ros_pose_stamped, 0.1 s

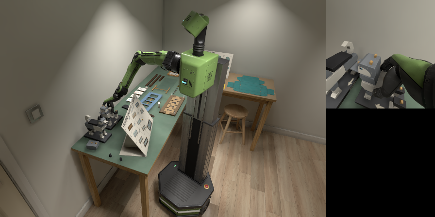R 314 -611 132, 35 13 -93, 32 -95 -1, 50, tips 15 13 124, 23 78 126, 6 78 126, -10 43 56. Base. Camera 1035 558 1072, -64 -52 -57, -64 76 2
pose: {position: {x: 0.3145, y: -0.6110, z: 0.1323}, orientation: {x: -0.969, y: -0.160, z: -0.187, w: 0.036}}
gripper: {position: 0.0504}
thumb: {thumb_x: 0.0150, thumb_y: 0.0127, thumb_z: 0.1244}
index: {index_x: 0.0234, index_y: 0.0781, index_z: 0.1255}
middle: {middle_x: 0.0064, middle_y: 0.0781, middle_z: 0.1255}
ring: {ring_x: -0.0100, ring_y: 0.0426, ring_z: 0.0560}
base: {forward: 0.0000, left: 0.0000, turn_left: 0.000}

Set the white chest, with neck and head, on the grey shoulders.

pose: {position: {x: 0.3146, y: -0.6112, z: 0.1291}, orientation: {x: -0.967, y: -0.164, z: -0.193, w: 0.037}}
gripper: {position: 0.0355}
thumb: {thumb_x: 0.0164, thumb_y: 0.0368, thumb_z: 0.1203}
index: {index_x: 0.0225, index_y: 0.0664, index_z: 0.1240}
middle: {middle_x: 0.0068, middle_y: 0.0663, middle_z: 0.1230}
ring: {ring_x: -0.0100, ring_y: 0.0427, ring_z: 0.0559}
base: {forward: 0.0003, left: 0.0000, turn_left: 0.000}
